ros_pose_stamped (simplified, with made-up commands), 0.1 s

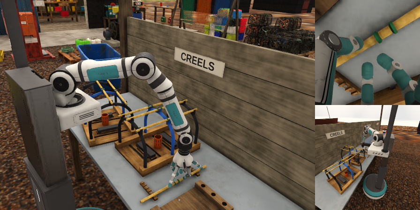R 457 -391 55, 0 0 -100, 11 99 0, 29, tips 0 -23 147, 113 -36 129, 13 18 146, -13 18 146, -113 -37 129. Base. Camera -328 -1001 967, 62 64 -45, 73 -68 3
pose: {position: {x: 0.4569, y: -0.3914, z: 0.0554}, orientation: {x: 0.056, y: 0.998, z: 0.000, w: 0.001}}
gripper: {position: 0.0291}
thumb: {thumb_x: 0.0000, thumb_y: -0.0226, thumb_z: 0.1466}
index: {index_x: 0.1126, index_y: -0.0364, index_z: 0.1291}
middle: {middle_x: 0.0130, middle_y: 0.0182, middle_z: 0.1464}
ring: {ring_x: -0.0134, ring_y: 0.0183, ring_z: 0.1463}
little: {little_x: -0.1126, little_y: -0.0369, little_z: 0.1289}
base: {forward: 0.0000, left: 0.0000, turn_left: 0.000}

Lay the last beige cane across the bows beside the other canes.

pose: {position: {x: 0.4568, y: -0.3918, z: 0.0373}, orientation: {x: 0.056, y: 0.998, z: 0.000, w: 0.001}}
gripper: {position: 0.0293}
thumb: {thumb_x: 0.0000, thumb_y: -0.0222, thumb_z: 0.1468}
index: {index_x: 0.1127, index_y: -0.0363, index_z: 0.1289}
middle: {middle_x: 0.0135, middle_y: 0.0177, middle_z: 0.1463}
ring: {ring_x: -0.0134, ring_y: 0.0185, ring_z: 0.1462}
little: {little_x: -0.1123, little_y: -0.0367, little_z: 0.1290}
